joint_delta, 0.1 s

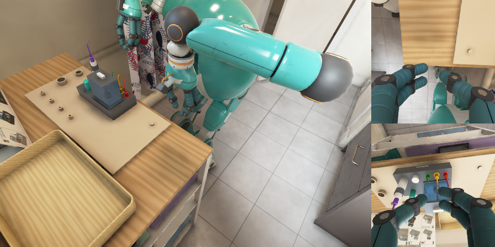R joints 139 59 -65 129 106 -94 4, 369 -53 1065, 35 6 -93, -16 99 0, 16, tips 0 -17 146, 12 16 146, -12 16 147. L joints 127 95 -74 127 -62 97 -15, 374 263 1015, -1 0 -100, 22 -98 0, 17, tips 0 18 146, 12 -16 147, -12 -16 146. Torso joints 386. Base. Camera 646 604 1451, -43 -49 -76, -78 62 4

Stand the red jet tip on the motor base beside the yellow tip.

R502537526508510490444501t500500500i500500500m500500500 L500500500500500500500501t500500500i500500500m500499500 B500500500
